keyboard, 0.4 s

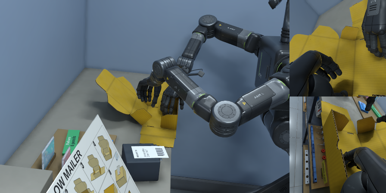R 199 660 1521, 13 99 -4, -62 5 -78, 91, tips 15 -4 124, 21 102 125, 4 102 125, -13 103 122, -28 101 104. L 72 568 1382, -3 100 6, 40 6 -92, 33, tips 15 -23 124, 21 -71 125, 4 -71 125, -12 -71 122, -28 -73 110. Base. Camera 1502, 3 37 93, 100 -8 0

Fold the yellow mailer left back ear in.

R> x15 L> a7 r8 s15 k3 e29 j2 z10 thumb 0 5 0 index 0 -5 0 middle 0 -5 0 ring 0 -5 0 little 0 -4 0
